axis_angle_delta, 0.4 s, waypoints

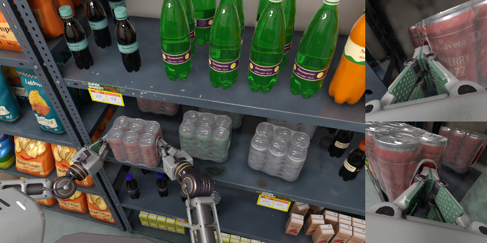R 605 -33 832, 76 61 -24, 59 -79 -15, 0. L 629 159 832, 90 -44 1, -44 -90 -4, 0. Camera -12 -229 1658, 66 12 -74, 12 -99 -6

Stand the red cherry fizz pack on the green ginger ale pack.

right position: -0.2 1.6 3.5; rotation: 0.36 -0.79 0.49 3.0
left position: -0.3 -2.3 3.6; rotation: 0.06 -0.93 -0.36 3.9
